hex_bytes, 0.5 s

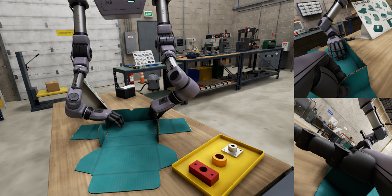R -188 380 754, 47 88 3, 88 -47 4, 59, tips 123 11 37, 24 85 125, 5 86 126, -14 86 121, -36 86 109. L 22 330 739, -19 91 36, 98 16 10, 1, tips 15 -36 124, 21 -53 126, 5 -52 125, -11 -44 119, -28 -48 109. Base. Camera 378, -2 30 95, 100 7 0

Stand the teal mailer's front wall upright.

80080080080080080067B80080080080080080080080D7EE80080080080080080054B7A86197FB52288ABBA7FE8A880281171D8038007458017EF71081A7D27337FE800800800
